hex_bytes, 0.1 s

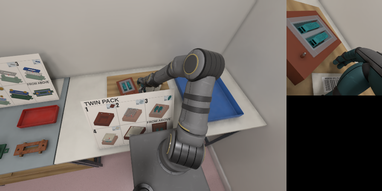R -11 690 506, -3 100 1, -48 -2 88, 76, tips 12 -5 104, 18 84 105, 4 84 105. Base. Head -10 57. Camera 731, 0 84 54, 100 0 0

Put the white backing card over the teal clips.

7EB80683D8008008000DD800800800800800800800800800800800800800800
